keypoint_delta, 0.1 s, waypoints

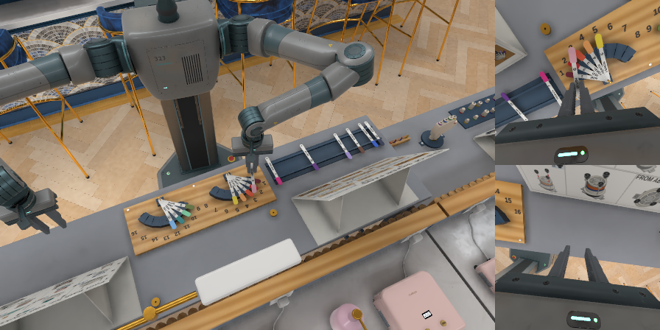R -583 954 379, 0 100 0, -92 0 -40, 38. L 22 994 613, 1 100 0, -100 1 -9, 10. Base. Camera 1067, 1 85 53, 100 -1 0

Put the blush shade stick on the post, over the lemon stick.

R500500500501500500501500500 L434504467507500501488500496 B500500500
